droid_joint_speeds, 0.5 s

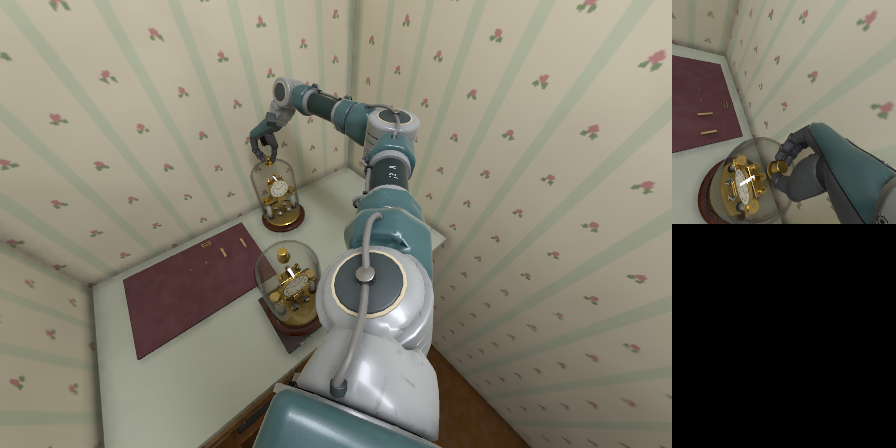R joints 74 87 -72 62 108 -60 -35, 484 -636 286, -1 1 -100, 100 9 0, 14, tips 15 32 124, 24 62 125, 7 61 126, -10 41 58, -22 40 53. Torso joints 823. Base. Head -73 49. Camera 75 -82 701, 20 -63 -75, -95 -30 0

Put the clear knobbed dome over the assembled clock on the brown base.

[0.00, 0.02, 0.00, 0.02, 0.00, 0.00, 0.01, 0.99, 0.000, 0.011, -0.004, 0.000, -0.006, -0.001, -0.001, -0.004, -0.003, 0.000, 0.004, -0.002, 0.000, 0.000, 0.000, 0.000, 0.000, 0.000, 0.000, 0.00, 0.00]
